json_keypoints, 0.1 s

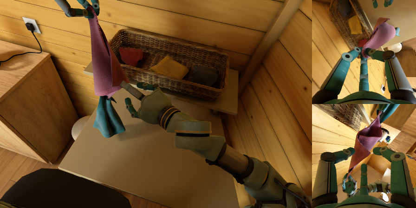R 458 -25 460, 51 82 -25, -85 53 0, 50, tips 0 -33 146, 29 16 147, -28 16 147. L 518 99 648, 38 -36 -85, -91 3 -41, 0, tips 0 11 145, 6 -1 149, -2 -1 148. Base. Camera 118 -174 874, 60 13 -79, 29 -95 7
{"right": {"points": [397.0, -123.6, 489.6, 487.8, -43.1, 460.0, 428.6, -6.4, 459.8], "thumb": [0.0, -32.9, 146.4], "index": [28.7, 16.2, 146.5], "middle": [-28.3, 16.4, 146.9]}, "left": {"points": [473.2, 143.1, 750.5, 509.2, 99.7, 644.1, 527.4, 99.1, 652.4], "thumb": [0.0, 10.6, 144.7], "index": [6.4, -1.1, 149.0], "middle": [-2.4, -1.4, 147.9]}, "base": [0.0, 0.0, 0.000]}

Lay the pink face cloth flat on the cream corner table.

{"right": {"points": [397.1, -123.6, 489.8, 487.9, -43.1, 460.1, 428.6, -6.4, 459.9], "thumb": [0.0, -32.6, 146.4], "index": [29.0, 16.2, 147.1], "middle": [-28.6, 16.6, 146.9]}, "left": {"points": [473.3, 143.1, 750.8, 483.7, 100.5, 632.8, 553.1, 98.3, 664.4], "thumb": [0.0, -20.5, 121.6], "index": [-38.0, 21.9, 98.9], "middle": [38.3, 22.0, 99.5]}, "base": [0.2, 0.0, 0.000]}
